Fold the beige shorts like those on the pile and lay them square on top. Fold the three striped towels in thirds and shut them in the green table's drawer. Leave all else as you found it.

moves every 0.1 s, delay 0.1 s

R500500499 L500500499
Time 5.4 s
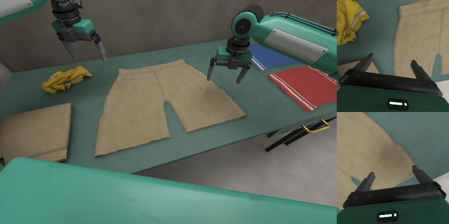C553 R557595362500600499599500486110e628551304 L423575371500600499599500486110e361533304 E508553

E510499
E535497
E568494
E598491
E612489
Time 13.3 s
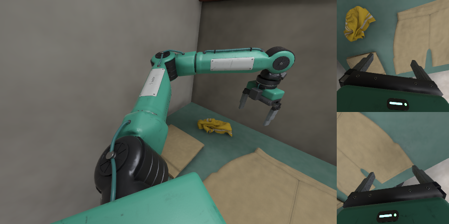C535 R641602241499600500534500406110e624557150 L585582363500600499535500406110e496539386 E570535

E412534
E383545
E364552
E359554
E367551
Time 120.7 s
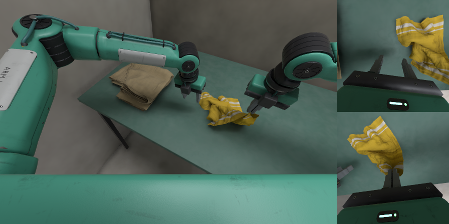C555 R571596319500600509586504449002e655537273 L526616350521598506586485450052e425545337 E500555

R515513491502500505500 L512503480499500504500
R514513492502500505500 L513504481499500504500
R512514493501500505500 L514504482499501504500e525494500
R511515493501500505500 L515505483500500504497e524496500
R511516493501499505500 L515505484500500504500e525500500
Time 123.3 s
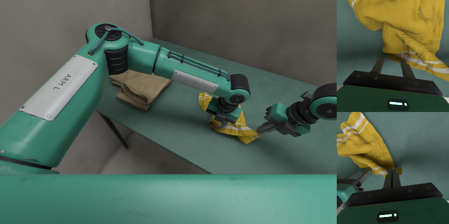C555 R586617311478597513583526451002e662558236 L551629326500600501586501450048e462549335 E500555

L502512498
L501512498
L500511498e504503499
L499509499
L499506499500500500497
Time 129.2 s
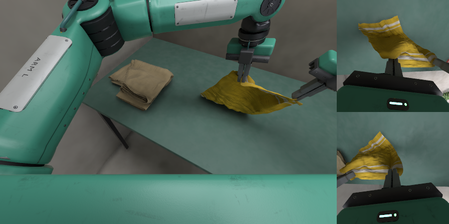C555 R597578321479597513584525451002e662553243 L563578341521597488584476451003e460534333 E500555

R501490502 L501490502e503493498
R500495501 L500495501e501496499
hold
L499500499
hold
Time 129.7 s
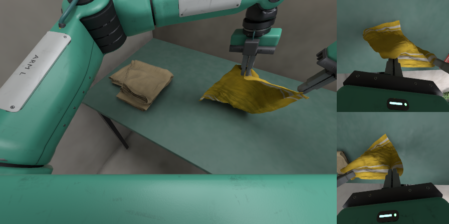C555 R598574323479597513584525451002e662551245 L564574343521597488584476451003e462531332 E500555

hold
hold
hold
hold
R499499499 L499499499
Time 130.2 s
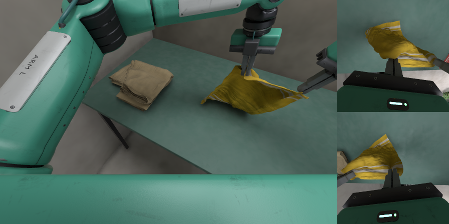C555 R598574323479597513584525451002e662551245 L564574343521597488584476451003e462531332 E500555

R499495499e500494501 L499495499e500496500
R499488499e500487501 L499489499e500489500
R498482498e500481501 L499482499e500482500
R498477498e500477501 L499477499e500478500
R499473499e500475502 L499473499e500475499
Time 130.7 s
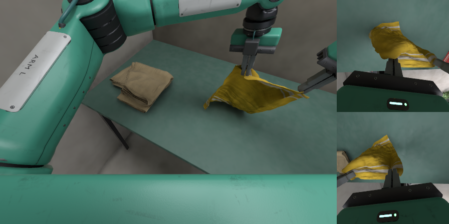C555 R598574323479597513584524451002e662551245 L564574343521597488584476451003e462531332 E500555

R499472499e500475502 L499473499e500476499
R499476499e500476502 L499475499e500477500
R499477499499500500500e500476501 L498477499e500478500
R499479499e500478501 L498479499e500479500
R499480499e500480500 L499480499e500480500
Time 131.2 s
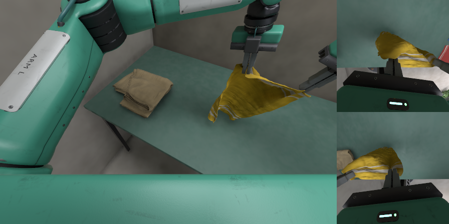C555 R598572323479597512584524451002e662551246 L564572343521597488584476451003e462531332 E500555

R499480498e500480500 L499480499e500480500
R499480498e500480499 L499480498e500480500
R499480499e500479500 L499480499e500480500
R499479499e500479500 L499480499e500480500
R499480499e500479500 L499480499e500481500
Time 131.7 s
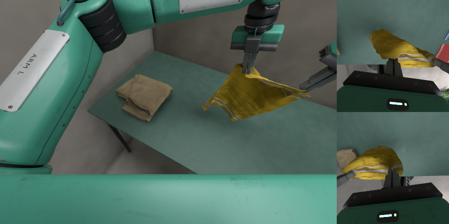C555 R598572323479597512584524451002e662550246 L564572343521597488584476451003e462530332 E500555

R499482499e500480499 L499482499e499481501
R499487499e500482498 L498487499e499483501
R499494499 L498493499
hold
hold
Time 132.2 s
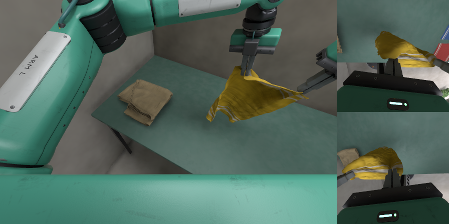C555 R598574323479597512584524451002e662551245 L564574343521597488584476451003e462531332 E500555

hold
L499499498
hold
hold
hold
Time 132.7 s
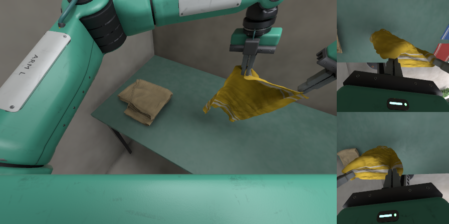C555 R598574323479597512584524451002e662551245 L564574343521597488584476451003e462531332 E500555

hold
hold
hold
hold
hold
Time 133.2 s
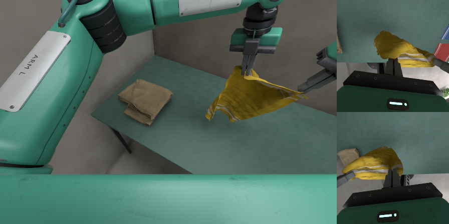C555 R598574323479597512584524451002e662551245 L564574343521597488584476451003e462531332 E500555

hold
hold
hold
hold
hold
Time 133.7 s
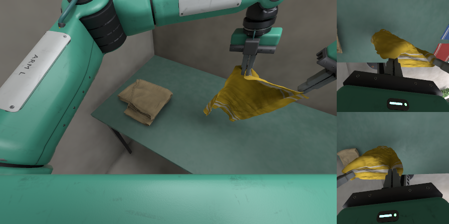C555 R598574323479597512584524451002e662551245 L564574343521597488584476451003e462531332 E500555

hold
hold
hold
hold
hold
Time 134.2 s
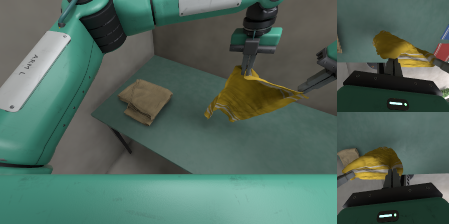C555 R598574323479597512584524451002e662551245 L564574343521597488584476451003e462531332 E500555

hold
hold
hold
hold
hold
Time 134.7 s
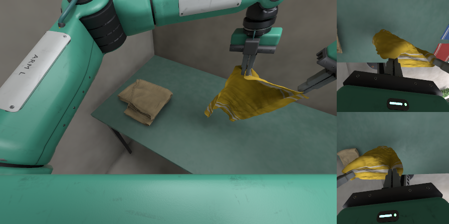C555 R598574323479597512584524451002e662551245 L564574343521597488584476451003e462531332 E500555

hold
hold
hold
hold
hold
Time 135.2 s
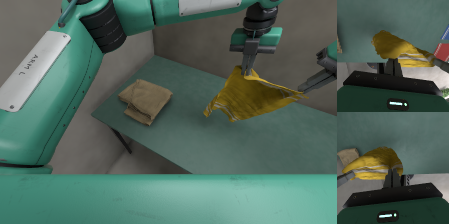C555 R598574323479597512584524451002e662551245 L564574343521597488584476451003e462531332 E500555

hold
hold
L498500499
R498500499
R496500500 L496500500 B500499499
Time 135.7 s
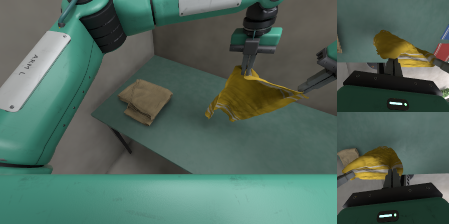C555 R598574323479597512584524451002e662551245 L564574343521597488584476451003e462531332 E500555

R495500501500499500500 L495500501 B499498498
R494500501 L494500501500499500500 B499497497
R494500502 L493500501 B499496497
R492499503501499500500 L491500501500499500500 B499495496
R490500504 L490500503 B498495496
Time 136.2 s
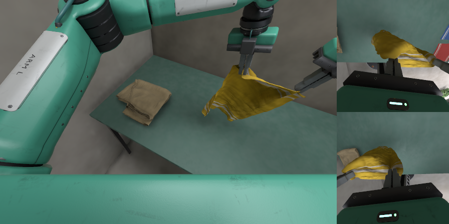C555 R596574324479597512584524451002e662549248 L561574344521597488584476452003e460531333 E500555

R489500504500499499500 L489500503500499500500 B498495495
R488499504500499499500 L487500503 B498494494
R487499505500498500500 L485500503500498499500 B498493493
R486500506 L485500505 B497492493
R485500507500498500500 L484500505500498500500 B497491492
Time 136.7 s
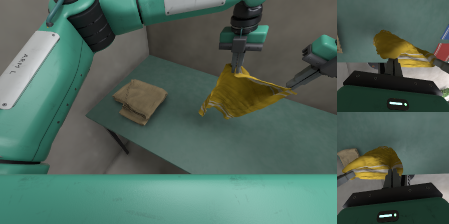C555 R591573327479597512585524454002e661546253 L556574346521597489585476454003e454532334 E500555

R483500507 L482500505e486498502 B497491492
R482500508500498500500 L481500505500498500500e484498502 B497491491
R481500508500498500500 L480500506e483500502 B496490491
R480500508501498500500 L478500505500498500500e480499501 B496489490
R480500508501498500500 L478500505500498500500 B496488490
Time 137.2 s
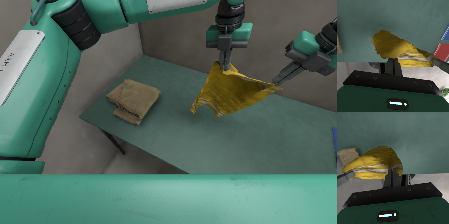C555 R582574331479597510587524456002e659540262 L547574349522597489587476456003e445532335 E500555

R479500509500497500500 L477500506500498500500 B496488489
R477500510500497500500 L476501507500498500500 B496488488
R476500509500498500500e490486521 L475500506500497500500 B496487488
R475500509500498500500e489485521 L473499506500497500500 B496486488
R474499509501497500500e487486523 L473500506500497500500 B495486487
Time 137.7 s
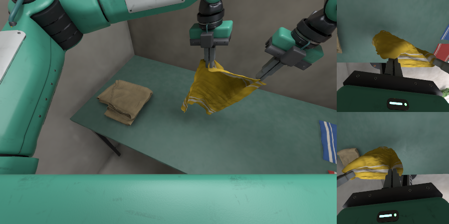C555 R571574337478597510589524460002e654534273 L535574353522597490588476460003e434532335 E500555

R474500509500497500500e486488524 L473500506 B495486486
R473500509500497500500e485488524 L471500506500498500500 B495485486
R472500510500497501500 L470500506500497500500 B495485486
R471500510500497501500 L470501506500497500500 B495485486
R471500509500497500500 L470500505500497500500 B495485486
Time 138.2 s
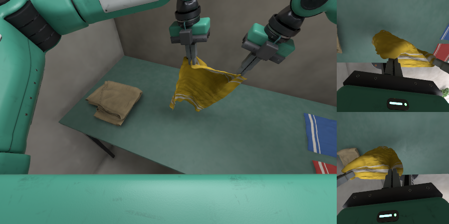C555 R557574342478597508590524465002e646527285 L520574357523597492590476465003e420533334 E500555

R469500509501497500500 L468500506500497500500 B494484485
R470500509501497500500 L469500506500497500500e475500493 B494484485
R470500509500497500500 L469499504500497500500e475499492 B494483485
R470500509500497500500e476489522 L468499504500497500500e474500492 B495483485
R469500509500497500500 L467501505500497500500 B495483485
